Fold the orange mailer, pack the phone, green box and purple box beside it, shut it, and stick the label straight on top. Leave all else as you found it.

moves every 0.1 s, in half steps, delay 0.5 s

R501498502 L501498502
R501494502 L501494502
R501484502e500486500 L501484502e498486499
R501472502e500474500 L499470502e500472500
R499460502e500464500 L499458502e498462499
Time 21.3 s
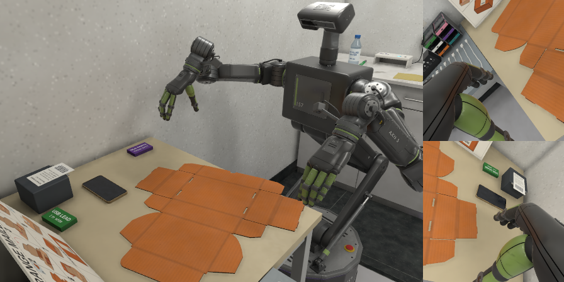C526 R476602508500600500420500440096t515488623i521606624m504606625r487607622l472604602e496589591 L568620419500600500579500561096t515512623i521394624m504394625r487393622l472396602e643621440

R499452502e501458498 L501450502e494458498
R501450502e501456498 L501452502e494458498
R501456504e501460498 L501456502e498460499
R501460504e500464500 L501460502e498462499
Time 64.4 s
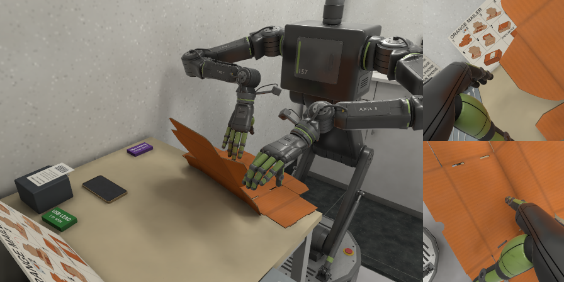C526 R531631509514595528458531415096t514492624i522641601m504649606r484635607l461625583e485576576 L534618423469593479577538552096t515512623i521394624m504394625r487393622l473397603e642570429

hold
hold
R501498502
L501496502e503518503
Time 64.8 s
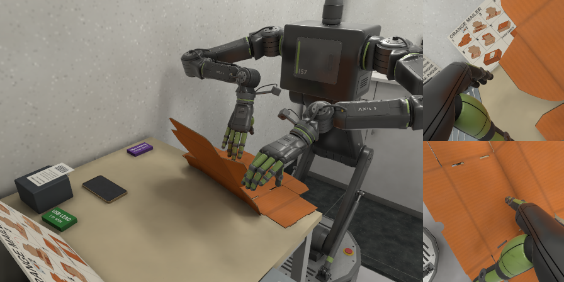C526 R531631509514595528458531414096t514492624i522641601m504649606r484635607l461625583e485576576 L534618423469593479577537552096t515512623i521394624m504394625r487393622l473397603e642570429

Le506542508
L501500502e507556512
Le504560516
L499498502e503560518
Le500560521
Le497560524
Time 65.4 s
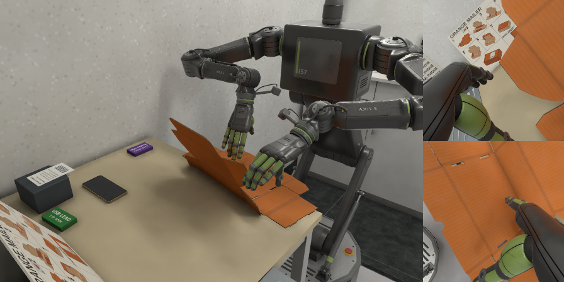C526 R531631509514595528458531414096t514492624i522641601m504649606r484635607l461625583e485576576 L534617423469593479577537552096t515512623i521394624m504394625r487393622l473397603e643574429

Le496562528
Le493562531
Le488560534
Le485560537
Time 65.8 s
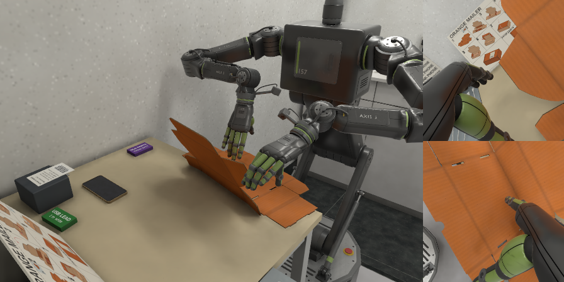C526 R531631509514595528458531414096t514492624i522641601m504649606r484635607l461625583e485576576 L534617423469593479577537552096t515512623i521394624m504394625r487393622l473397603e643587433

L501496502499500502500e482560543
Le476558547
Le471554552
L500498500e466552555
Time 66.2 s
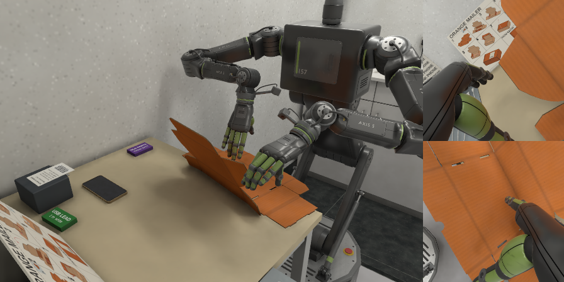C526 R531631509514595528458531414096t514492624i522641601m504649606r484635607l461625583e485576576 L534618423469593479577537552096t515512623i521394624m504394625r487393622l473397603e642601440

Le471538544
hold
hold
hold
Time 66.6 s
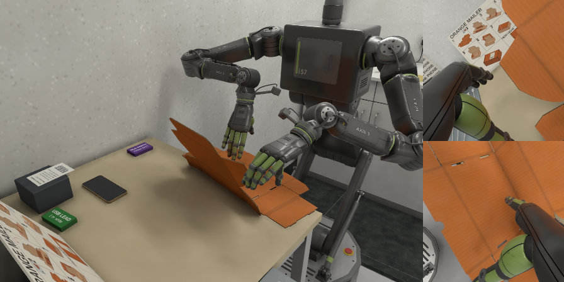C526 R531631509514595528458531414096t514492624i522641601m504649606r484635607l461625583e485576576 L534617423469593479577538552096t515512623i521394624m504394625r487393622l473397603e637613450

hold
Re507528504
Re516558509
Re523568508
